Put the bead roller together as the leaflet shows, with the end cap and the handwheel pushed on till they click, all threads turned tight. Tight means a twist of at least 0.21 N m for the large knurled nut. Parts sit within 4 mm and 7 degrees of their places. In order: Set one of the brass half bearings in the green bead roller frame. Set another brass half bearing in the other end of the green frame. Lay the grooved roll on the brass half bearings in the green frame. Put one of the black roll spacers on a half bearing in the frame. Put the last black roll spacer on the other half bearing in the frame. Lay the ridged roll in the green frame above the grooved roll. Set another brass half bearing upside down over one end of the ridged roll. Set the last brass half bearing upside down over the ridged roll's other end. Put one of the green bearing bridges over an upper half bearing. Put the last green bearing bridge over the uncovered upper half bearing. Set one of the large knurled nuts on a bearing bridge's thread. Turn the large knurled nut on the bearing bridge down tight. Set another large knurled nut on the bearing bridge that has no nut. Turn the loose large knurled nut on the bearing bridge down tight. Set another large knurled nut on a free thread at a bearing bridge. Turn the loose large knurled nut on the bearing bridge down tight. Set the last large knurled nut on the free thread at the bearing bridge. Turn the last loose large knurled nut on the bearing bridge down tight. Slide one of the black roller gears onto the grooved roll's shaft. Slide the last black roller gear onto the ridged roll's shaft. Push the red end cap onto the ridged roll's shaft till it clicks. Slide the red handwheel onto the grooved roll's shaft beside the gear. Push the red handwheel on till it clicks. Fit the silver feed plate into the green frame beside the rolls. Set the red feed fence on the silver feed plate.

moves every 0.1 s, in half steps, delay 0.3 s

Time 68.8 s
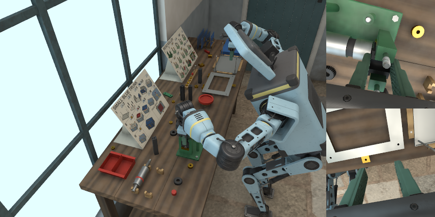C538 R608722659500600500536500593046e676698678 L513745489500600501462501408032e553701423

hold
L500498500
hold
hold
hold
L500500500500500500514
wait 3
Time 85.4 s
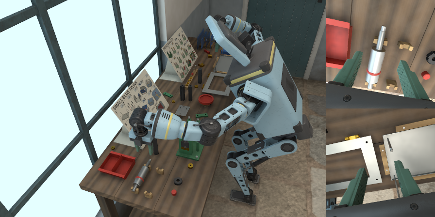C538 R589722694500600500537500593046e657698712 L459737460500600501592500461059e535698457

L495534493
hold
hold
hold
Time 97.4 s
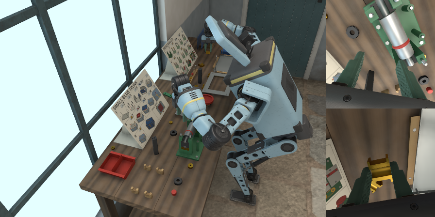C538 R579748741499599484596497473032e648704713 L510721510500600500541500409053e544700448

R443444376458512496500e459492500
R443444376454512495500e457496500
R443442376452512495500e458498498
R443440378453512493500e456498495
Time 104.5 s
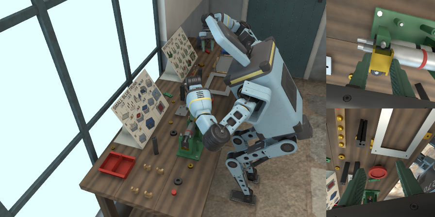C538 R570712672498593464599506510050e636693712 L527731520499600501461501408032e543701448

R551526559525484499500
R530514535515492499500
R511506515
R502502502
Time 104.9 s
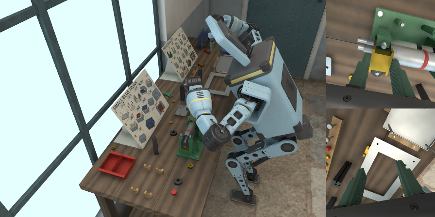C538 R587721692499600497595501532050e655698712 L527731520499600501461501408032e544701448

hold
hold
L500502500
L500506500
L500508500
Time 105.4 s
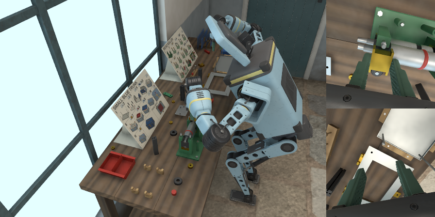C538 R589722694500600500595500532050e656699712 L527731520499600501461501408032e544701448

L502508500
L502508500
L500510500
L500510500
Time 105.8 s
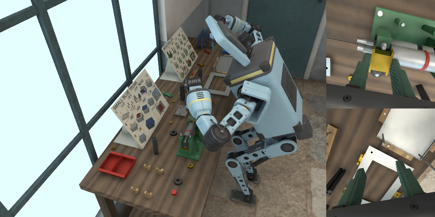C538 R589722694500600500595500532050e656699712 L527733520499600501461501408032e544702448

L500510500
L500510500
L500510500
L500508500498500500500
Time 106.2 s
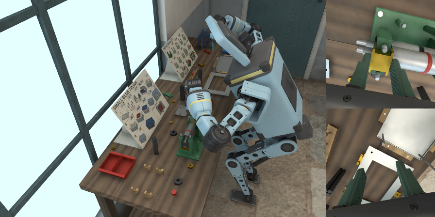C538 R589722694500600500595500532050e656699712 L527735521499600501461501408032e544702448

hold
hold
hold
L500500500500500500514
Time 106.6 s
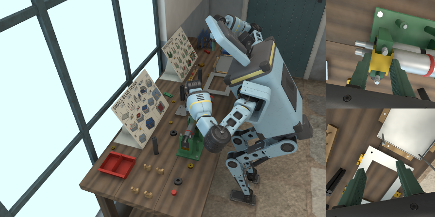C538 R589722694500600500595500532050e656699712 L527737521499600501461500408032e544703448

hold
hold
hold
R489504512500508500503 L496484497
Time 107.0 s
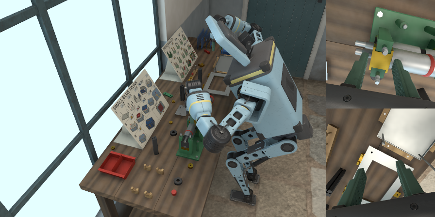C538 R589722694500600500595500532050e656699712 L527737521499600500461500408046e544703448

R473512533500526500500 L489458492
R456522555500550500500 L467442479
R446530567500574500500 L437440459
R444536568500588500500 L426452451
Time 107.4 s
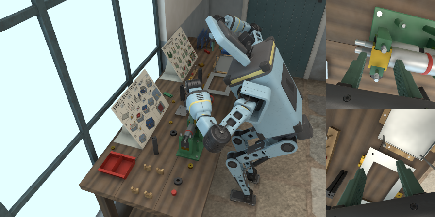C538 R586723697500600500597500524053e655699712 L526733520499600501461500408046e544702448

R446542565500594500500 L439468457
R451548562500596500500e471500500 L462484474498500500500
R456556558500596500500 L484494489
R461568551502592500500
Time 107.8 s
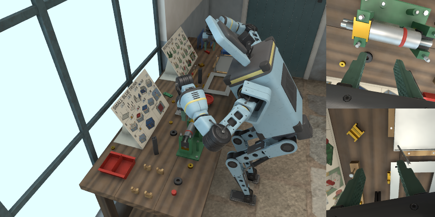C538 R574730711501600499593499464053e648700713 L513722511500600501461501408046e544701448

R467584540502586500500
R478582526500568502500
R489568512500538502500
R497542504502516500500
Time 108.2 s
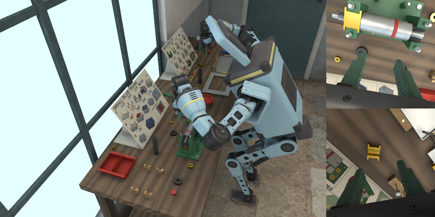C538 R566745722501600500550500413053e642702713 L511722509500600500461500408046e544701448

R500518500
hold
hold
R498518498
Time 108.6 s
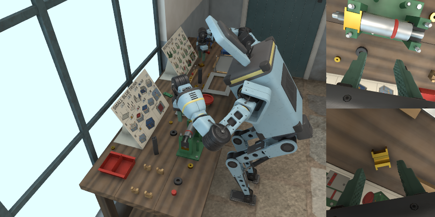C538 R565755724500600500533500406053e641704713 L511722509500600500461500408046e544701448

R498536498
R498542498
R500538500
R500536500
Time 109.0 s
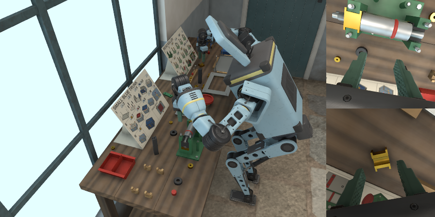C538 R565759723500600500533500406053e641706713 L511722509500600500461500408046e544701448

R500530500
R500516500
R500504500
hold
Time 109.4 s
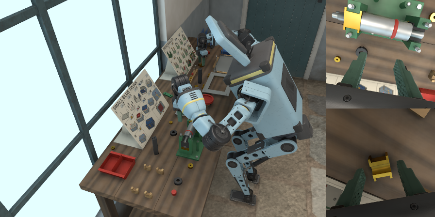C538 R565767723500600500533500406053e641708714 L511722509500600500461500408046e544701448

R500500500500502500467
hold
hold
hold
hold
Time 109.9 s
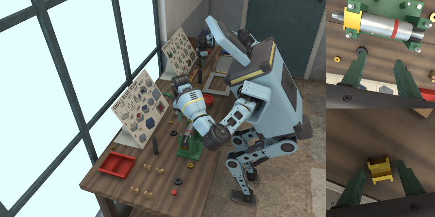C538 R565767723500600501533500405039e641708714 L511722509500600500461500408046e544701448

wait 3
R498468498498498502500e502482500
R495432495494498501500e496474499
R482402480485496501500
R467390461475494501500
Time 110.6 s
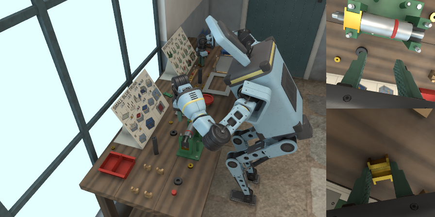C538 R565767723500600501533500405032e641708714 L511722509500600500461500408046e544701448

R449392441467494502500
R433404425463492503500
R424418413458492504500
R418428408456492505500
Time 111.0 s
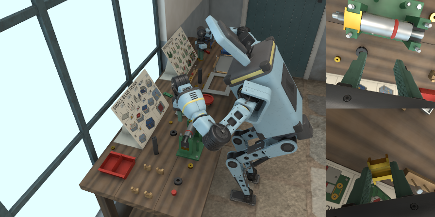C538 R559746717499599486536488407032e633701713 L511722509500600500461500408046e544701448

R415436405454490507500
R413440403449490508500 L499496504502500500506
R416442400447492510500e418500463 L496478528508502500500
R419442396447492510500 L495456554518506500500
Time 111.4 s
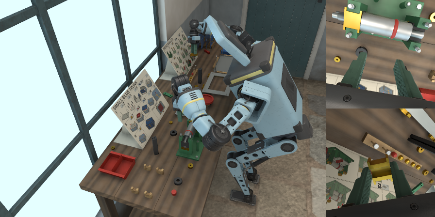C538 R543728699498590456542461418032e615698708 L511722509500600500461500408046e544701448

R428440392447492512500 L494434582535512501500
R435440387447494512500 L494420601547516501500e472478529
R446436383445496511500 L494410611558518504500e476478528
R455434381444496513500 L493406615564520505500e481484523
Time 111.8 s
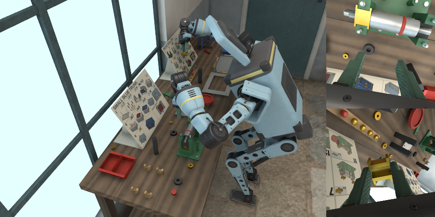C538 R524716676497566425551436442032e597699699 L510715517500600510458509410052e539698453

R465434379446496514500 L491404615568520507500
R476436377449498512500 L494402613569520512500
R486438377451498513500 L492402611569518514500
R492438376453500513500 L493400609566514515500
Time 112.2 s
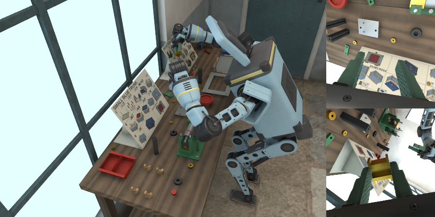C538 R513702651495530405559424473032e589706693 L509695542502586550445543429052e534694458

R494440376457500512500 L491408604556510513500e473502533
R496440379459502510500 L492424592547508511500e472498539
R495442381464502509500 L495462566533504509500e480506527
R496448387470502508500 L497498544519502506500e489514512
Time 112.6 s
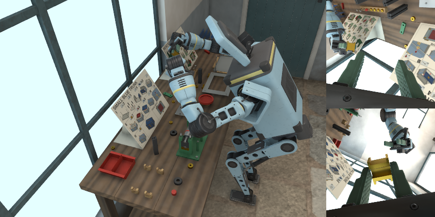C538 R510690627495499400566425498032e585714689 L508677562504558582434563459052e530695463

R496460407478502506500 L499516535509500504500
R498472438487502504500 L501522535504500501500
R500486471 L501514525
R502496492498500502500
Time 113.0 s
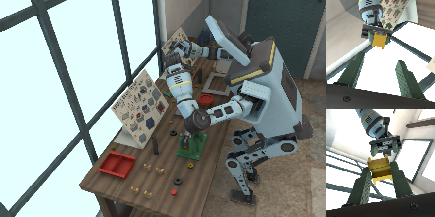C538 R508677599495470405571432518032e576723677 L507668578505535593428566479052e525696470

hold
hold
hold
hold
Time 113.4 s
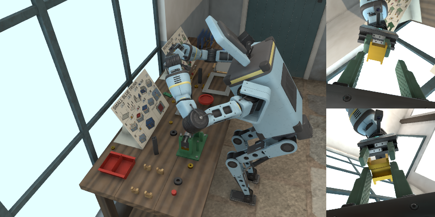C538 R508674593495466406572434520032e575723674 L507670583505534594428567479052e524696471

L503500515500500502500
L506500530
L507502534502500502500
L506506530502500502500
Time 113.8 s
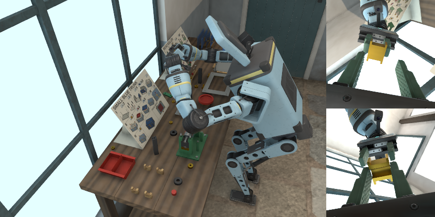C538 R508674593495466406572434521032e575723674 L507670582505534594428566479052e524697471

L503508525
L500508520
L500504512
hold
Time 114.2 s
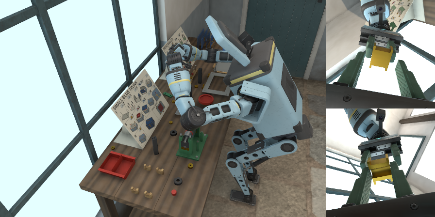C538 R508674593495466406572434521032e575723674 L508671589504534594427565480052e522696475

hold
L500500500500500500468
hold
hold
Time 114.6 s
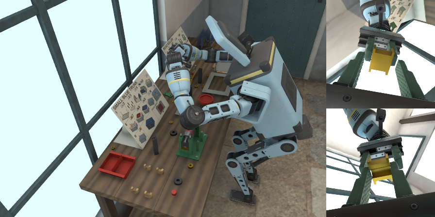C538 R508674593495466406572434521032e575723674 L508671592504534594427565480052e521696477

hold
hold
hold
R500500500500500500518
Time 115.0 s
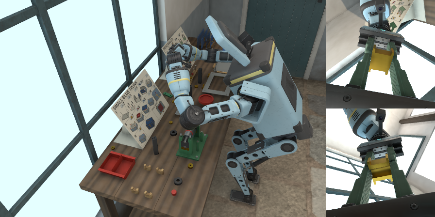C538 R508674593495466406572434521032e575723674 L508671592504534594427565480032e521696477

hold
hold
hold
R499506514 L499490494
R502516541 L499476484
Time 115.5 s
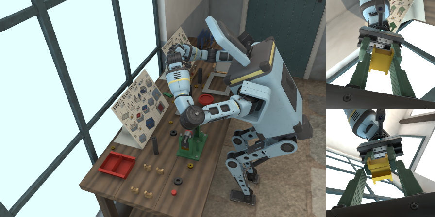C538 R508674593495466406572434521050e575723674 L508672592504534594427565480032e521696477

R503512558 L500478482
R504498554504500501500 L501492494
R504494554511502506500 L501524504e504506491
R507502565522506515500 L500566508e505522483
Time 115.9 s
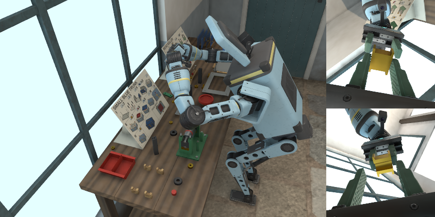C538 R508676601495466406572434521050e577724678 L508668589504534594427565480032e521695476

R510520584538506526500e516480524 L500598508e507542475
R514536603554504535500e528434542 L502618509e509550473
R515552609565502542500 L501626506e511554476
R525546611568498546500 L504620503e513550478
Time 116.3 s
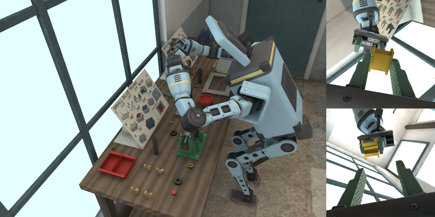C538 R510677615495481402580440508050e581719684 L508680591504534594427565480032e522700473

R536552595569490544500 L504602501e511540484
R546550587569486542500 L502576498e511526486
R555548580569480540500 L500546498
R567544575570474538500 L500518500
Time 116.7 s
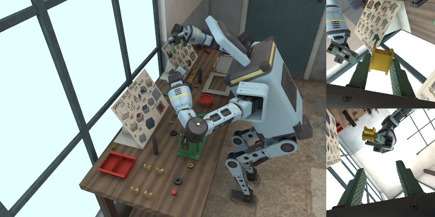C538 R515688638496528404595470487050e588703692 L508706592504534594427565480032e525710468

R576542566571468535500 L500504500
R584536560569464530500
R591534557569462524500e563468531
R597534556567458520500e576454529
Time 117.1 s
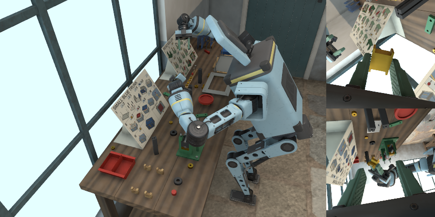C538 R529697654497571430600504499050e598695699 L508712592504534594427565480032e526712467

R605532558566456515500e590452528
R611530559562458508500e591470526
R598528552548466504500e573492521
R572520537533476500500e556502515
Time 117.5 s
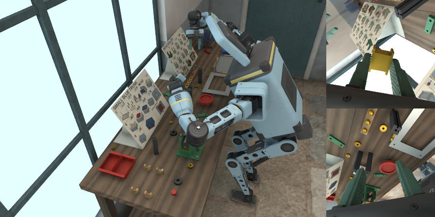C538 R550705667498596473593511534050e615687706 L508712591504534594427565480032e526713467

R545512521519486498500
hold
R502500500
R500500500
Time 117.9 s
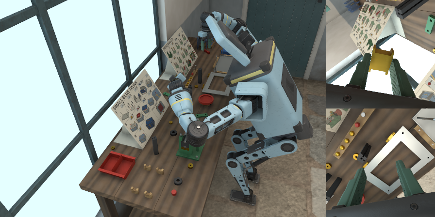C538 R567709675500600500585500553050e628686709 L508712592504534594427565480032e526712467

hold
B500499500
B498495500
B496489500
